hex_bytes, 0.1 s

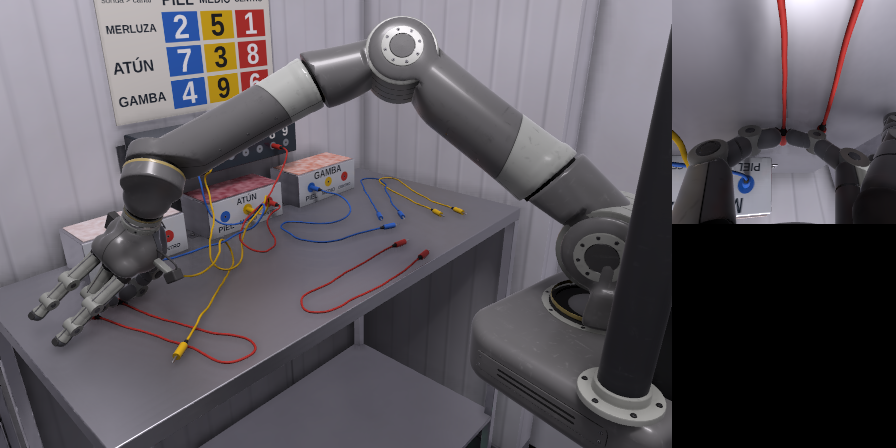R -389 468 789, -43 89 17, -52 -9 -85, 5, tips 0 -16 158, 30 124 157, 0 12 161, -30 125 157. Base. Camera 475, -1 39 92, 100 2 0

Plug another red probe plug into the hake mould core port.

7FC8027F8800800800FFF8008037EB8007E681A8007FC7F08007E7819800800800
